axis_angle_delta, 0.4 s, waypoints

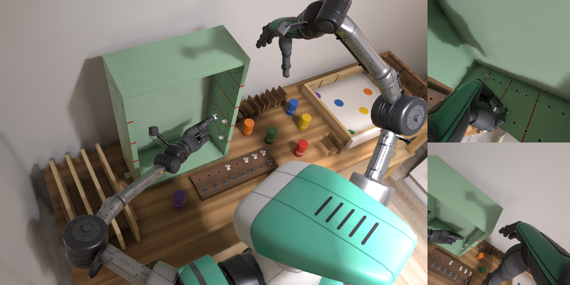R 467 -169 558, 0 0 -100, 100 0 0, 96, tips 15 -12 123, 21 106 124, 4 106 125, -13 107 122, -28 104 102. L 570 -76 234, 14 -93 35, -58 21 78, 2, tips 15 -33 124, 16 -57 126, 7 -44 68, -9 -41 61, -21 -40 55. Base. Camera -32 327 1126, 47 -34 -81, -46 -88 10

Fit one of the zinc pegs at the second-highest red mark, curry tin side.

right position: 0.0 0.0 0.0
left position: 2.4 -0.4 3.1; rotation: 0.56 -0.82 -0.12 25.5; gripper: 0.0; thumb: 0.0 -0.4 -0.1; index: 0.1 0.5 -0.2; middle: 0.0 0.0 0.0; ring: 0.0 0.0 0.0; little: 0.0 0.0 0.0
base: 0.0 0.0 0.0
